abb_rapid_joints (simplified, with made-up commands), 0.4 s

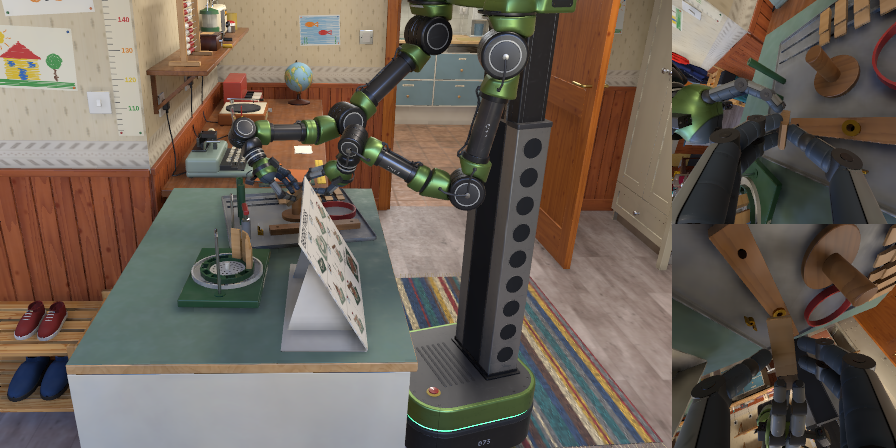R joints -6 43 52 41 -110 145, 585 -86 138, -71 0 -71, -30 -91 30, 28, tips 0 -22 145, 12 23 147, -12 23 146. L joints -24 3 114 23 -101 8, 537 -65 159, 62 -57 -53, -66 -1 -75, 2, tips 0 10 144, 12 -10 147, -12 -10 146. Torso joints 640. Base. Camera 993 1627 790, -28 -87 -39, -95 30 2
T_ROB_R: MoveAbsJ [-6.4,42.8,52.4,41.0,-109.5,144.9], v10, fine, tool0;
T_ROB_R: g_MoveTo 28.2;
T_ROB_R: Set_thumb [0.0,-22.2,145.1];
T_ROB_R: Set_index [11.5,23.1,147.0];
T_ROB_R: Set_middle [-11.5,23.3,146.2];
T_ROB_L: MoveAbsJ [-24.4,3.4,114.3,22.8,-101.4,7.5], v10, fine, tool0;
T_ROB_L: g_MoveTo 2.5;
T_ROB_L: Set_thumb [0.0,9.6,144.3];
T_ROB_L: Set_index [11.5,-9.8,146.7];
T_ROB_L: Set_middle [-11.5,-10.1,146.4];
Set_torso [640.4];
Set_base [0.0,0.0,0.0];

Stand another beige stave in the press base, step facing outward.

T_ROB_R: MoveAbsJ [-3.0,36.2,71.7,33.9,-103.6,153.1], v200, fine, tool0;
T_ROB_R: g_MoveTo 30.6;
T_ROB_R: Set_thumb [0.0,-23.8,145.1];
T_ROB_R: Set_index [11.5,23.5,147.0];
T_ROB_R: Set_middle [-11.5,24.3,146.2];
T_ROB_L: MoveAbsJ [-19.2,7.7,116.4,27.6,-103.5,31.5], v150, fine, tool0;
T_ROB_L: g_MoveTo 0.0;
T_ROB_L: Set_thumb [0.0,-14.4,130.3];
T_ROB_L: Set_index [11.5,12.4,135.0];
T_ROB_L: Set_middle [-11.5,11.1,135.7];
